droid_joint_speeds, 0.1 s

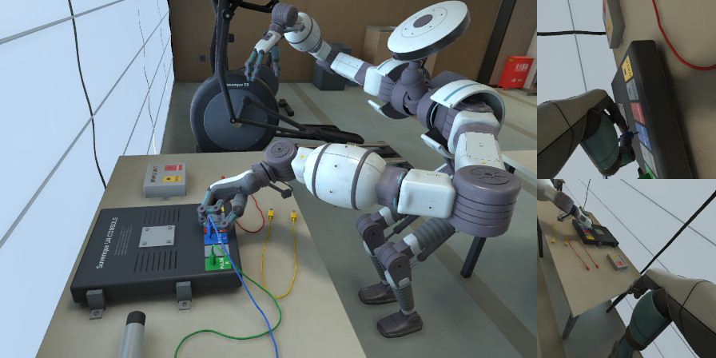R joints 126 82 -57 118 -80 81 -171, 603 -383 289, 0 0 -100, 87 50 0, 119, tips 21 -14 152, 30 130 154, 6 130 154. L joints 125 59 -94 106 27 -58 3, 902 372 94, 54 68 -49, -75 66 9, 0, tips 26 -43 134, 27 -69 136, 9 -56 79. Torso joints 270. Base. Camera 947 1106 635, -22 -85 -48, -97 22 5

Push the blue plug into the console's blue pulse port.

[0.00, 0.00, 0.00, 0.00, 0.00, 0.00, -0.01, 0.00, 0.000, 0.000, 0.000, 0.000, 0.000, 0.000, 0.000, 0.000, 0.000, -0.04, 0.00, 0.00, -0.01, -0.05, 0.02, 0.03, 1.00, 0.000, 0.000, 0.000, 0.000, 0.000, 0.000, 0.000, 0.000, 0.000, 0.000, 0.000, 0.000, 0.00]
